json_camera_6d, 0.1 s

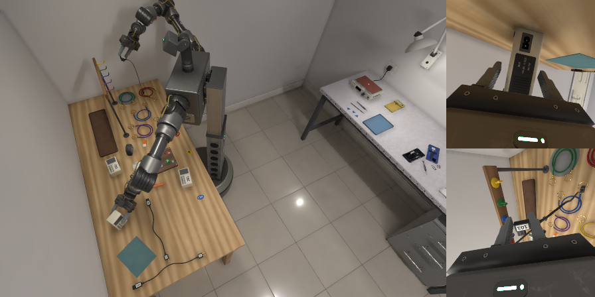R -646 -605 1557, -65 60 46, 60 3 80, 33. L -597 393 1370, -46 89 -1, 86 44 -26, 77. Base. Camera 1450, 3 -55 -83
{"right": {"position": [-0.646, -0.605, 1.557], "rotation": [-0.465, -0.797, 0.385, 0.602, 0.034, 0.798], "gripper": 0.033}, "left": {"position": [-0.597, 0.393, 1.370], "rotation": [0.229, 0.127, 0.965, 0.857, 0.443, -0.262], "gripper": 0.077}, "base": [0.000, 0.000, 0.000]}

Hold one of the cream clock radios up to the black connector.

{"right": {"position": [-0.646, -0.605, 1.556], "rotation": [-0.465, -0.797, 0.385, 0.602, 0.034, 0.798], "gripper": 0.000}, "left": {"position": [-0.598, 0.392, 1.369], "rotation": [0.232, 0.132, 0.964, 0.857, 0.440, -0.267], "gripper": 0.095}, "base": [0.000, 0.000, 0.000]}
